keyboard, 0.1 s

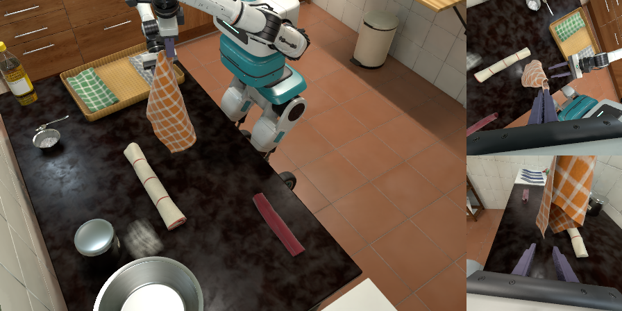R -238 980 1116, 26 64 -72, -94 0 -35, 44. L -187 694 987, -8 96 26, -18 -27 95, 2. Base. Camera 1897, 0 77 64, 100 0 0

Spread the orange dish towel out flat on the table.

R> a2 f5 s4 q1 L> x1
